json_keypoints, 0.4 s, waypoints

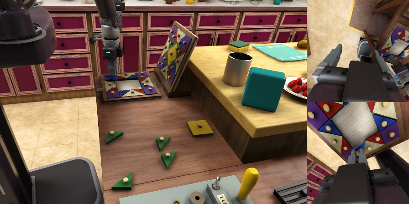R 359 46 66, 0 -1 -100, -54 -84 1, 12. L 450 283 196, 1 0 -100, 0 -100 0, 94. Base. Camera 132 -820 502, 37 74 -55, 91 -42 5
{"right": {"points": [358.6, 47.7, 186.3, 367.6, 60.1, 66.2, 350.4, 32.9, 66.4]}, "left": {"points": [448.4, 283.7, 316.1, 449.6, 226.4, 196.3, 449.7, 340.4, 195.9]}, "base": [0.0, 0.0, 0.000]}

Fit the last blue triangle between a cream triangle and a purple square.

{"right": {"points": [357.2, 49.1, 163.5, 363.0, 56.4, 43.4, 352.1, 39.3, 43.5]}, "left": {"points": [448.6, 284.0, 315.9, 449.8, 226.6, 196.1, 449.8, 340.6, 195.8]}, "base": [-0.2, 0.0, 0.000]}
